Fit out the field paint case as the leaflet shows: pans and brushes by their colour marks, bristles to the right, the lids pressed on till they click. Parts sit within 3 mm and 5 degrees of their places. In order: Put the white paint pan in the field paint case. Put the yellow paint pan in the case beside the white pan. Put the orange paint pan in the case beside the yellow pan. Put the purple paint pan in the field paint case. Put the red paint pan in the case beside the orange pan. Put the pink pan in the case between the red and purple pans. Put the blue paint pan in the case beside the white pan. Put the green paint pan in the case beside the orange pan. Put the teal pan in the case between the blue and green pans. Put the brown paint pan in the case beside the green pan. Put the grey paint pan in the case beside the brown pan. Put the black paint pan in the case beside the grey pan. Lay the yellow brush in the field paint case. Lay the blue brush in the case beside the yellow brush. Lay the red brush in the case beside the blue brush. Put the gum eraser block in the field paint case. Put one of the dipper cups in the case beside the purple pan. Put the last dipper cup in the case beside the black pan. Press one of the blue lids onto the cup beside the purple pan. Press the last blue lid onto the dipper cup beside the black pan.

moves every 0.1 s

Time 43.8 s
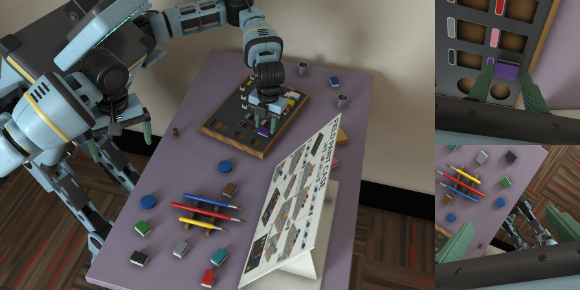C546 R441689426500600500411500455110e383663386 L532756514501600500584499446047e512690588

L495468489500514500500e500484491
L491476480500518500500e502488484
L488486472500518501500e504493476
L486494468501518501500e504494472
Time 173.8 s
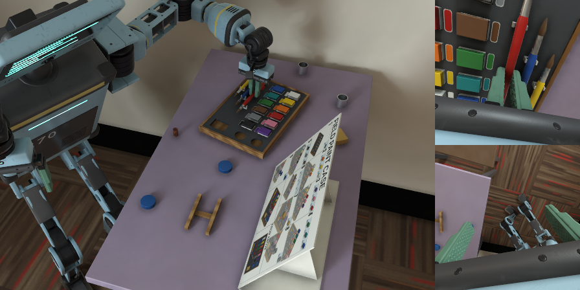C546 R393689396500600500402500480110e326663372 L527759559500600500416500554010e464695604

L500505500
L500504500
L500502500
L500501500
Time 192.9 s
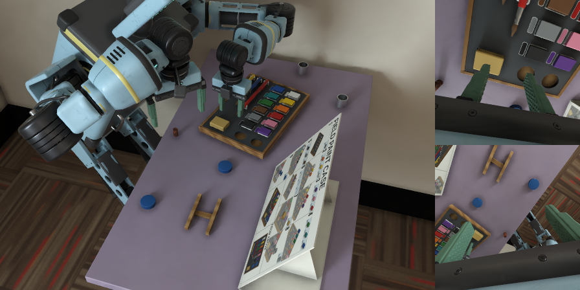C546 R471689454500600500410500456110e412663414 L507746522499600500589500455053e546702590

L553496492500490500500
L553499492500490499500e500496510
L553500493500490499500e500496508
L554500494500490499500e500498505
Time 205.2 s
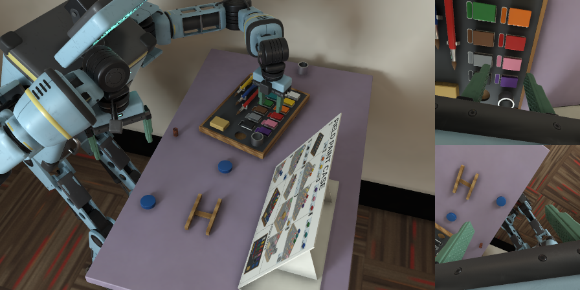C546 R442689428500600500411500455110e383663388 L537744526503600504579500439053e511701597

L525500549503484498500
L525500550503484498500
L524501551504484499500e488496523
L524501550504484499500
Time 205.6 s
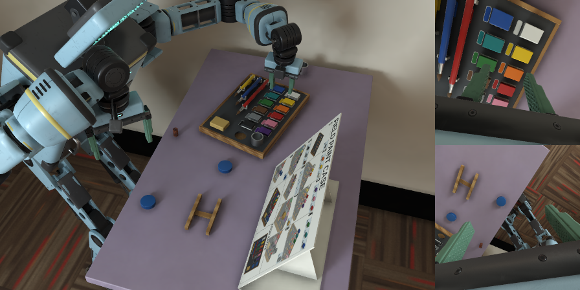C546 R442688428500600500411500455110e383663388 L549745551504599511593501463053e505700609

L525500549503483499500
L524501550503483499500
L524500551504484499500
L524500550504484499500
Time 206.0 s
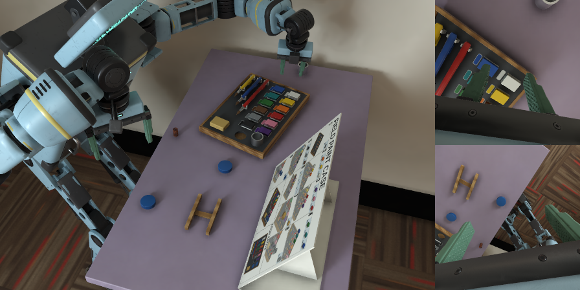C546 R442689428500600500411500455110e383663388 L560745573501599516599501487053e501700615

L524500549504484499500
L524501550504484500500
L523504549504484500500
L522509546504485500500
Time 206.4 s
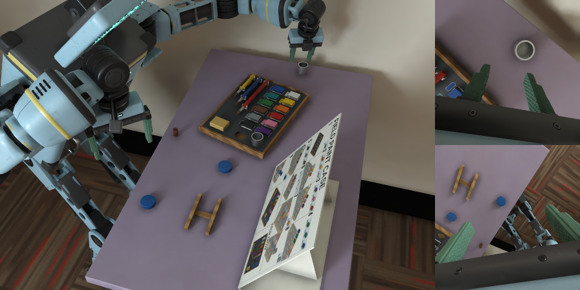C546 R442689428500600500411500455110e383663388 L570746595496598521599501512053e501700615

L517515533503489500500
L510519519502493499500e503501496
L505513508501496499500
hold
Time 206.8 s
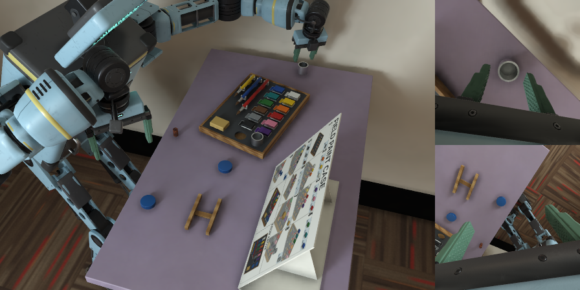C546 R442689428500600500411500455110e383663388 L574752603494597523597501522053e503701613

hold
hold
L500500500
hold
L501507500
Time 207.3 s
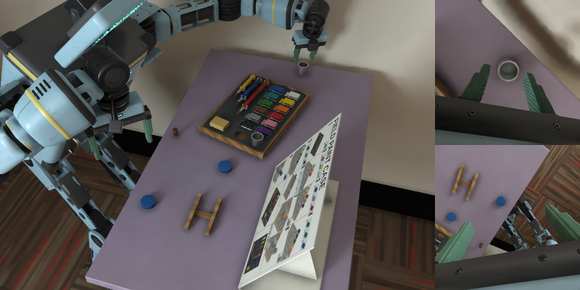C546 R442689428500600500411500455110e383663388 L574752603494597523598501522053e503701613

L502520500501500500500
L502527500
L501526500501501499500
L500518500
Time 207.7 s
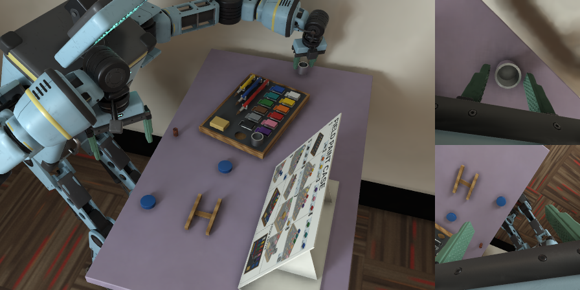C546 R442689428500600500411500455110e383663388 L574762603495597524598500522053e503704612

hold
L500501500
L500500500499500500460
L500500500500500500460
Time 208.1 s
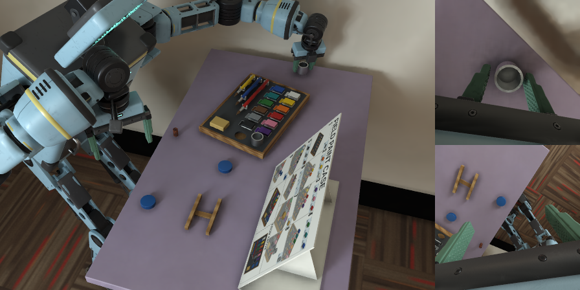C546 R442689428500600500411500455110e383663388 L574764603495597524598500521044e503705613

L500500500500500500460
L500500500500500500490
L500500500500500500490
L500500500500500500490
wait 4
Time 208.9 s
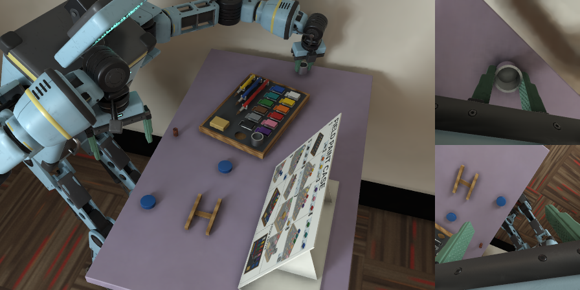C546 R442689428500600500411500455110e383663388 L574764603495597524598500521036e503705613

L500486500
L500472499
L495462492500504500500
L489461483500508501500
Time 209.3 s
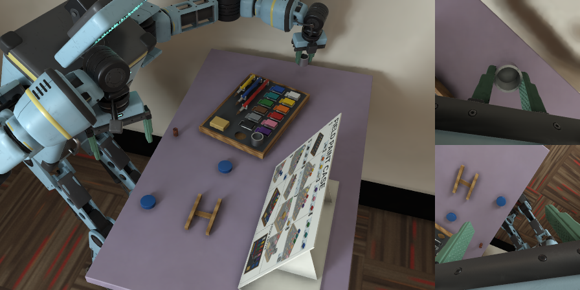C546 R442689428500600500411500455110e383663388 L573751600497597524599499517036e502702614

L481470472500509501500
L474482462500509500500
L471492458500510500500
L471497457500510501500
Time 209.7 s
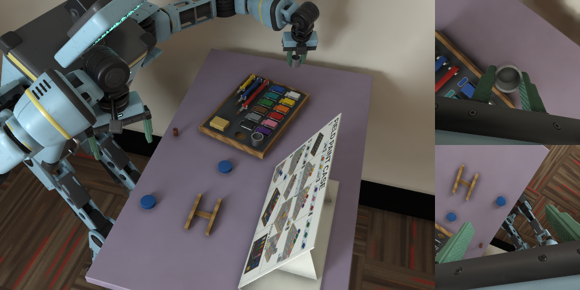C546 R442689428500600500411500455110e383663388 L562744584501597525600499502036e500700617

L470500456500510501500e502497498
L470501455500510501500
L470501455499509501500
L470501456499509501500
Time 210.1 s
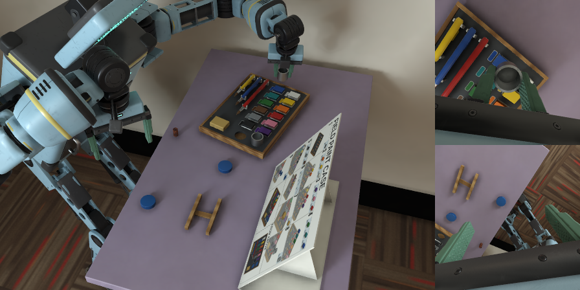C546 R442689428500600500411500455110e383663388 L549744565504597524599499488036e501699615

L470501456500510501500
L471501456500510501500
L471501455500510501500
L471500456500510500500e513497475
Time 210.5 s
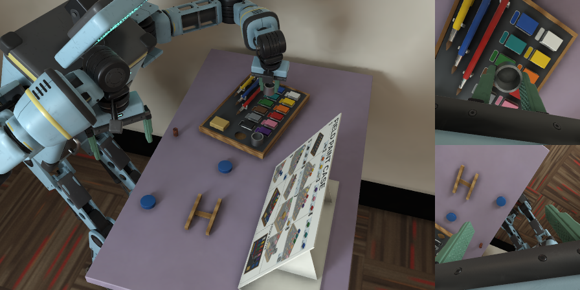C546 R442689428500600500411500455110e383663388 L537744548506597524597500474036e506700607

L470500456500510500500e513491472
L470500456499510500500e512486471
L471502456499510501500e512487465
L472503457500509501500e511488463
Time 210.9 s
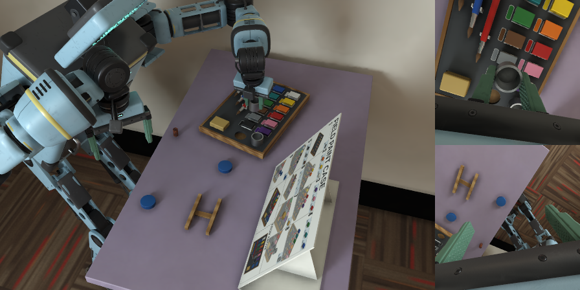C546 R442689428500600500411500455110e383663388 L522745526510597522591500458036e512695593

L472509458500509500500e509488462
L475516462499509500500e507497464
L483523475499508500500e505508476
L492525489500505500500e502511488
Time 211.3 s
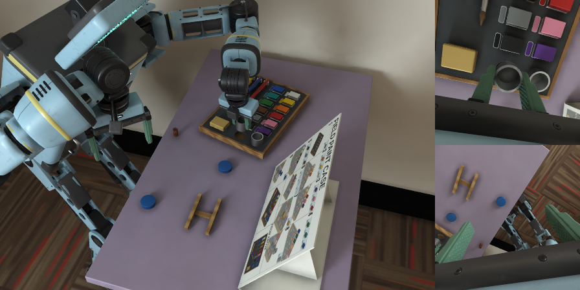C546 R442689428500600500410500455110e383664388 L513751513513597521585500448036e515694579

L498514497
hold
L500503500500500501500
hold
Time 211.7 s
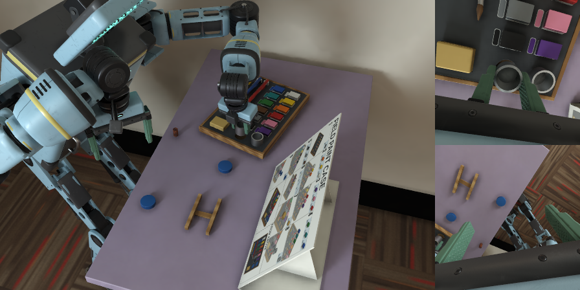C546 R442689428500600500411500455110e383662388 L513755512513597521584500446036e515696577

hold
L500500501500500499500
L499501501498500497500
L499503501496500494500
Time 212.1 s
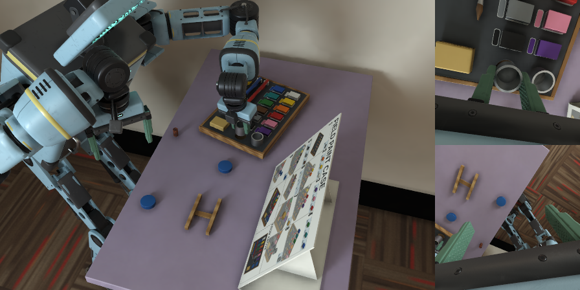C546 R442689428500600500411500455110e383662388 L513755512516597519584496446036e515696578

L499504501495500492500
L500504500495500493500
L500504500
L500505500
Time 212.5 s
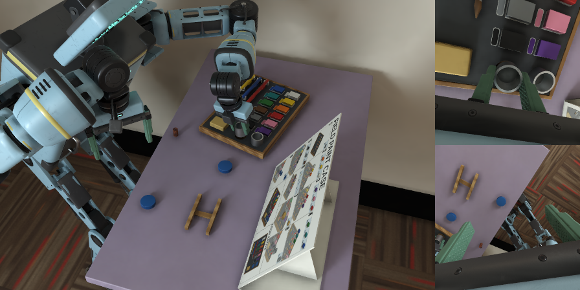C546 R442689428500600500411500455110e383662388 L513757512523596513584487447036e515697581

L500506500
L500506500500500499500
L499504500500503499500
L498503501501510499500
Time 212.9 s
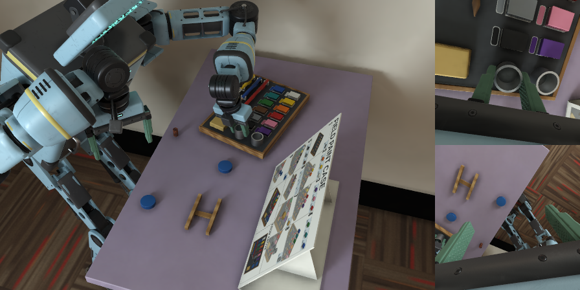C546 R442689428500600500411500455110e383662388 L512759512525596513582486444036e515698580

L499502501502515500500
L500502500504516503500
L501502500505516506500
L501503499506516507500
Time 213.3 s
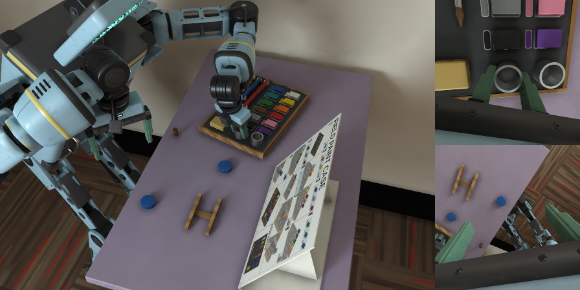C546 R442689428500600500411500455110e383662388 L513760512523596512568493427036e515698581

L501503499505514506500
hold
L501501500501502501500
hold
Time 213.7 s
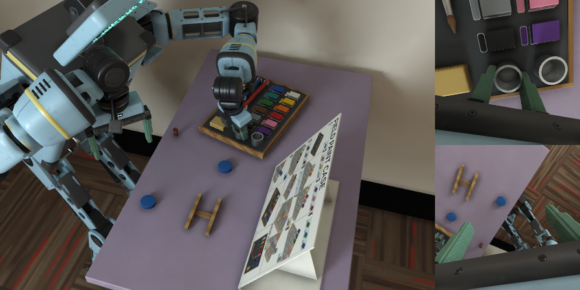C546 R442689428500600500411500455110e383662388 L513761512520597514558500419036e515698580

hold
L500502501500500500510
L500502501499500500507
hold
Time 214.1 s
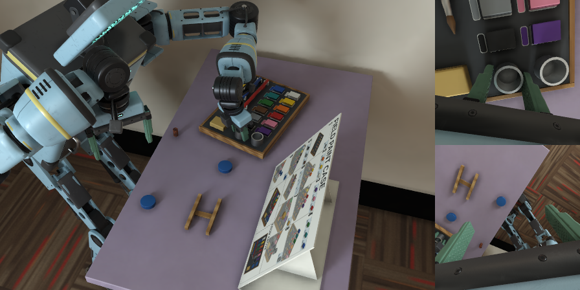C546 R442689428500600500411500455110e383662388 L513761512519597513558500418043e515698581

hold
hold
hold
L500487499e500489498
L500474498500501500516e500485500
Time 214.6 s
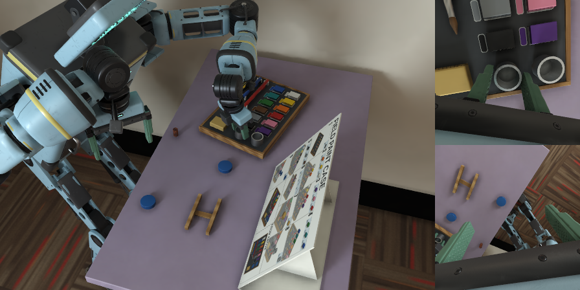C546 R442689428500600500411500455110e383663388 L513758512520597513558499418044e515696581

L498468494499506502500e499485499
L496470489498511504500
L493477481498514505500
L489485474498516505500
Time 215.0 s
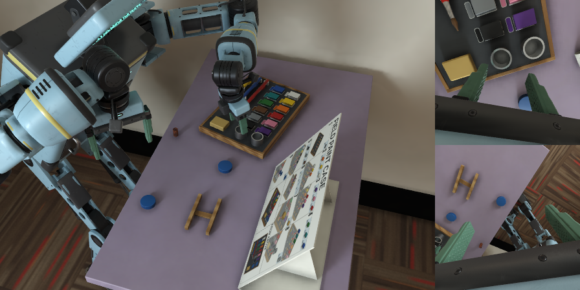C546 R442689428500600500411500455110e383663388 L510746505516598508543500410059e515691579

L488491469498516505500
L487496468498516506500
L487500468499516506500
L487503468499516506500
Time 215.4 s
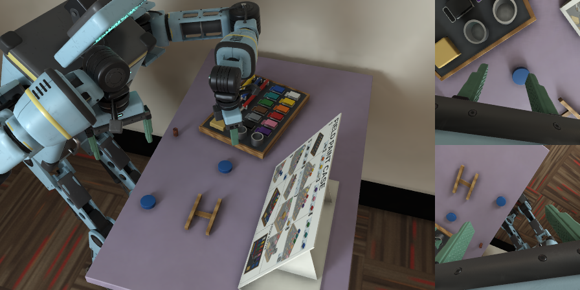C546 R442689428500600500411500455110e383663388 L505744493510599503522501402059e516691568

L487507469499516506500
L488511472499515505500e499506477
L492517481499512504500e499508484
L495521490500509503500e500512492
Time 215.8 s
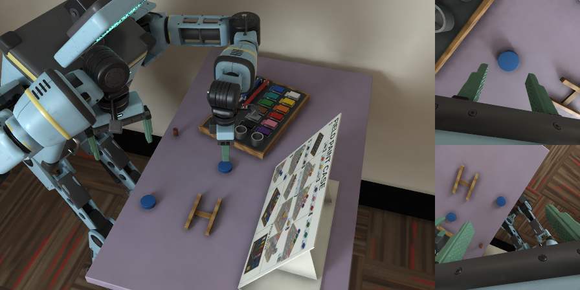C546 R442689428500600500411500455110e383663388 L500750481501600501498501400059e515694557

L498514496500505502500e500508496
L500505499
hold
hold
L500509501
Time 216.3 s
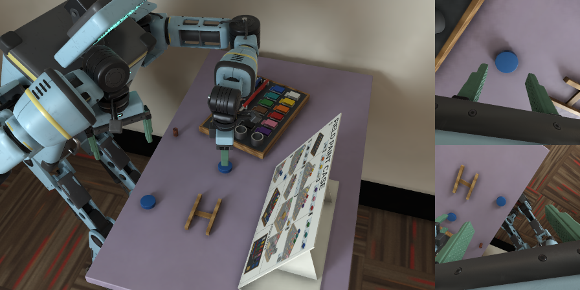C546 R442689428500600500411500455110e383663388 L500753480500600501496501400059e515696556

L500518501
L500524502499500500500
L500525502
L500522501
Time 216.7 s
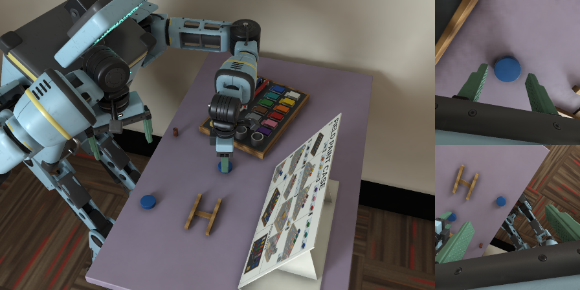C546 R442689428500600500411500455110e383663388 L500762481500600500496500400059e516701557

L500515500
L500508499
hold
hold
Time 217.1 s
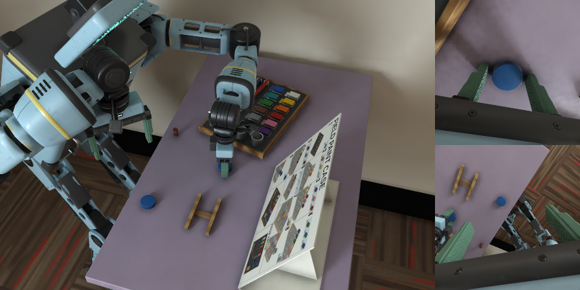C546 R442689428500600500411500455110e383663388 L500767481500600500496500400059e516704557

L500499501500500500460
L500499500500500500460
L500500500500500500460
L500500500500500500460
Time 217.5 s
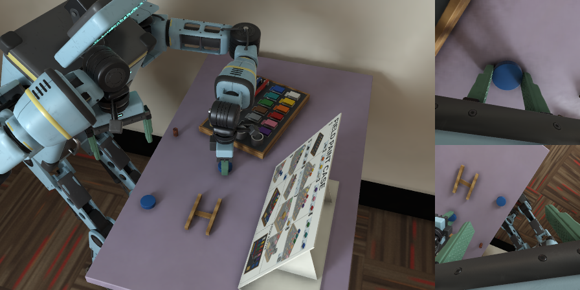C546 R442689428500600500411500455110e383663388 L500767481500600500496500400043e516704557

L500500500500500500490
L500500500500500500490
L500500500500500500490
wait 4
L500488500
L500475500
L502463502
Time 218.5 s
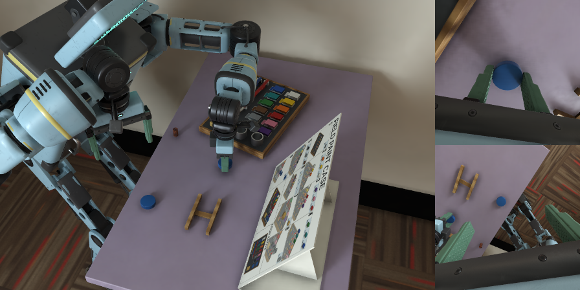C546 R442689428500600500411500455110e383663388 L500761481500600499496500400043e516701557

L506458506e500476506
L517463514
L527475523
L533487530500500501500
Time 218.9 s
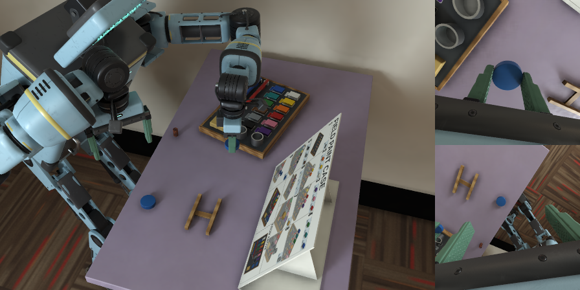C546 R442689428500600500411500455110e383663388 L507746487500600500496500400043e516693565

L536496532
L536504532
L533510529
L523516520
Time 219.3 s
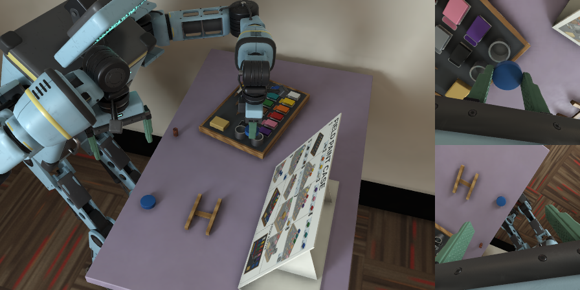C546 R442689428500600500411500455110e383663388 L522747501500600499495499400043e515695579

L511519510e499505509
L504513504501500500500
L502504501
hold
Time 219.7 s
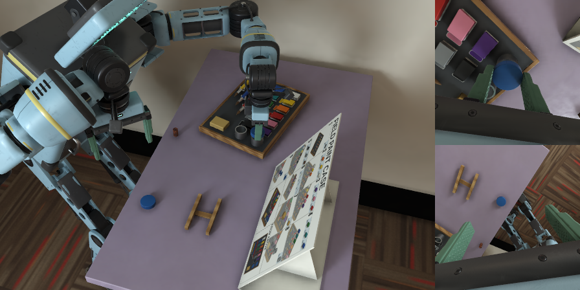C546 R442689428500600500411500455110e383663388 L525752504500600500495500400043e515697581

hold
hold
L500500499504500500500
L500501498508499500500
L500501497510499499500
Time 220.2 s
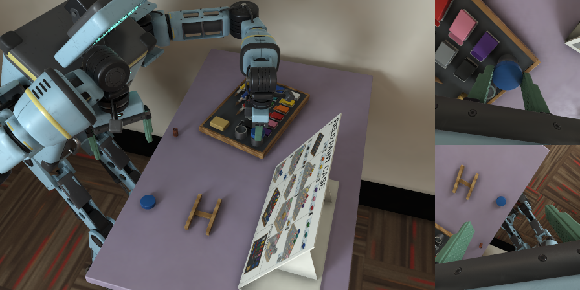C546 R442689428500600500411500455110e383663388 L525752503500600506496506400043e516696577

L500502498510500499500
L500503499
L500505500502500500500
L500505501
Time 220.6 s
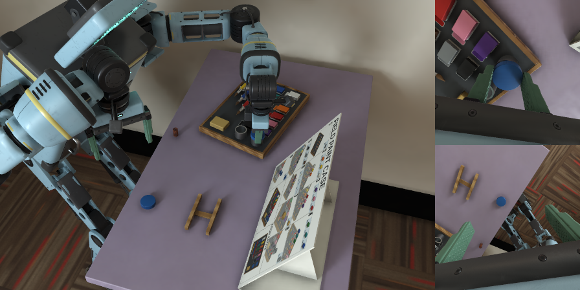C546 R442689428500600500411500455110e383663388 L525754503500599515496515401043e516696572

L500504500
L500502501500503500500
L500501502500509501500
L500501503499513502500
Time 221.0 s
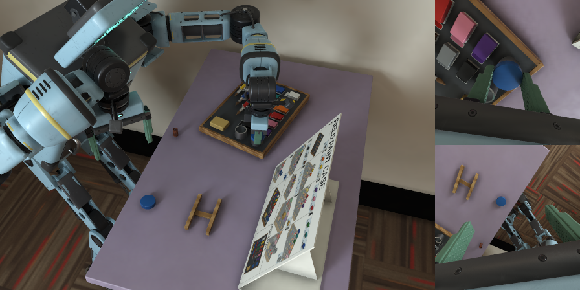C546 R442689428500600500411500455110e383663388 L525755503501599516490516402043e516697572

L500502502497515503500
L500502501496516503500
L500502500494516502500
L500503499493515501500
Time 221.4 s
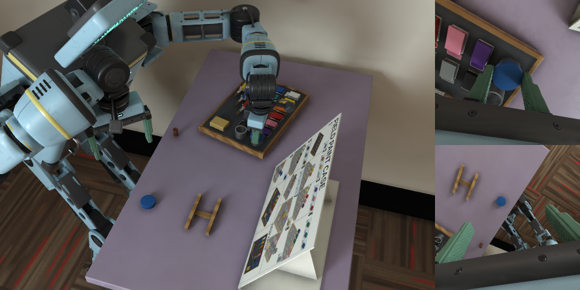C546 R442689428500600500411500455110e383663388 L525756504500600509467509406043e516698576

L500504500492515501500
L500503500493512501500
L500501500496506501500
hold
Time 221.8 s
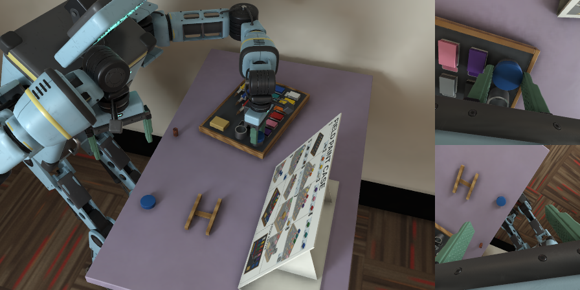C546 R442689428500600500411500455110e383663388 L526757504500600500451500413043e515700581

hold
hold
L500504500
L500507500
L500509500
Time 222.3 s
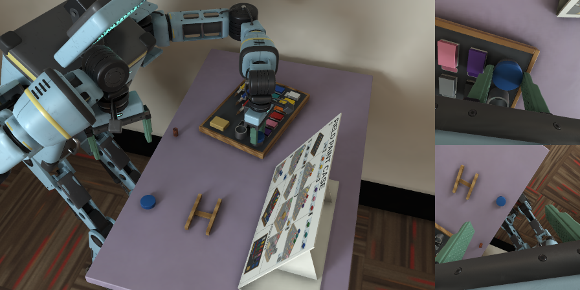C546 R441688428500600500411500455110e383663388 L525757504500600500451500413043e515700581

L500510500
L500511500
L500511500
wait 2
L501503500
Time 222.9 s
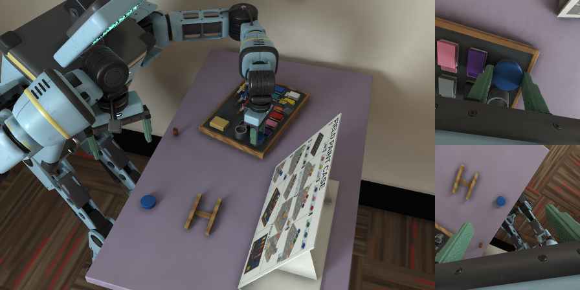C546 R441689428500600500411500455110e383663388 L525757504500600500451500413043e515700581

L500505500500500500510
L500506500500500500506
hold
hold
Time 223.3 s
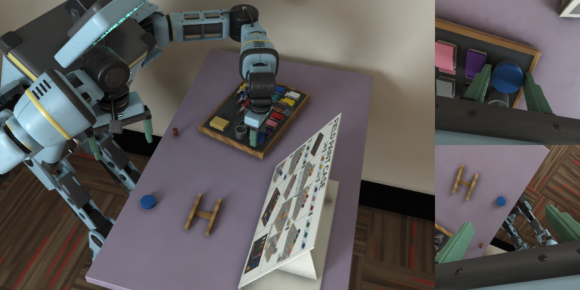C546 R442689428500600500410500455110e383663388 L525759504500600500451500413049e515701581

hold
hold
R500500488500504500500 L500487500500500500510
R501500475500509500500 L498475498
R501501465500513500500 L486470490500502500500
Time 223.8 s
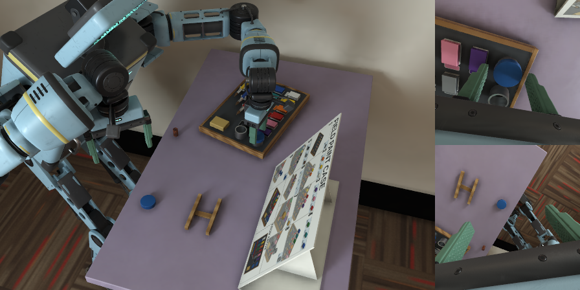C546 R442688423500600500408500461110e381664387 L525753503500600500451500413059e515699581

R501501459500516500500 L474472482500504500500
R501501456500516500500 L465481476500504500500
R501501458500515500500e491504497 L461490472500504500500
R501501465500512501500e494501499 L459497472501505500500e500494468
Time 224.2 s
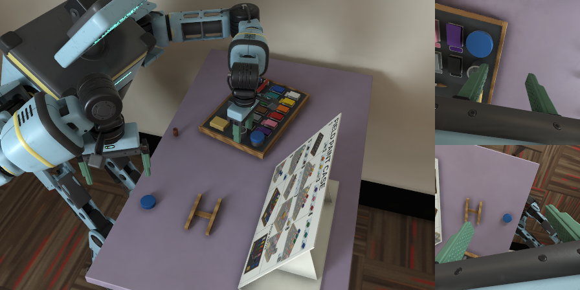C546 R443689405500600501401500484110e377667385 L511744493500600500446500416059e516695571

R501500473499508500500 L459499472500505500500e499493466
R501499485499504500500 L459500472500504500500
R500500496 L458501471500504501500
L458501471500505501500
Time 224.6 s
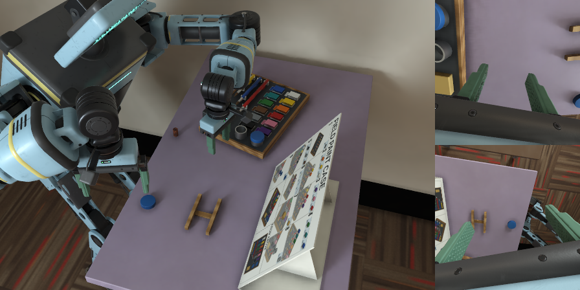C546 R443689398499600500400499492110e376668384 L493744481500600500440500420059e515693555

L458500471500505500500
L459500472500504500500
L459500472499504500500
L459500471499505500500e483495460
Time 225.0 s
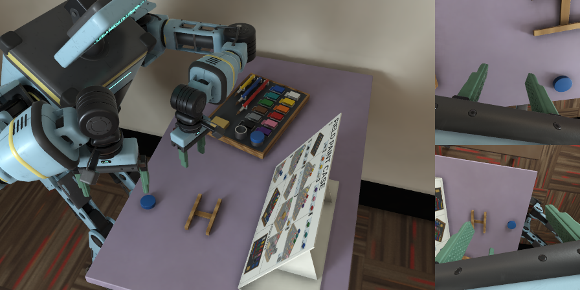C546 R443689398499600500400500492110e376668384 L474744468500600500435500424059e510693537

L459500471500505500500
L458501471500504500500
L459503472500504501500
L460506472499505501500
